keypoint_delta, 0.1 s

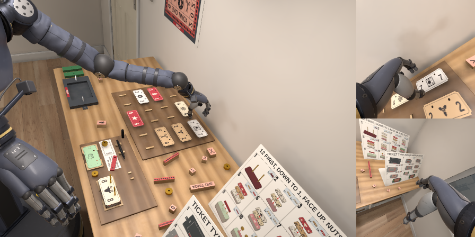R -201 475 315, 0 100 0, 92 0 -39, 96, tips 15 -12 123, 21 106 124, 4 106 125, -13 107 122, -28 104 102. L 168 796 1001, 3 100 1, -91 3 -42, 60, tips 15 -9 124, 24 -84 125, 6 -85 125, -10 -40 66, -22 -39 60. Base. Camera 882, 6 64 77, 100 -10 0

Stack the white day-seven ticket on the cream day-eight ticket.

R500500500 L499528499498500499506499503t500500500m500501500r500500500l500500500 B500500500
